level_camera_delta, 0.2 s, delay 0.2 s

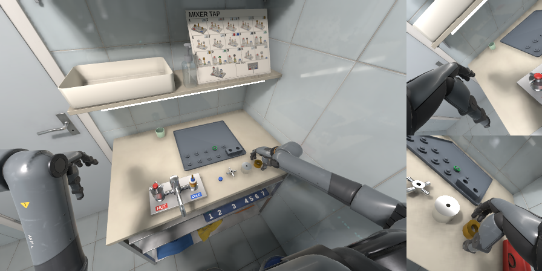R 302 661 493, -2 100 0, -41 0 91, 61, tips 17 8 123, 27 85 125, 6 85 124, -13 40 67. L -368 409 249, 0 100 0, 26 0 -96, 96, tips 17 13 122, 29 -106 123, 6 -107 125, -18 -107 121. Base. Camera 681, 0 68 73, 100 0 0

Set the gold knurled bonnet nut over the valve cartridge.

R500502500501500500492t500507500i500495500m500495500r500500499 L500500500 B500500500
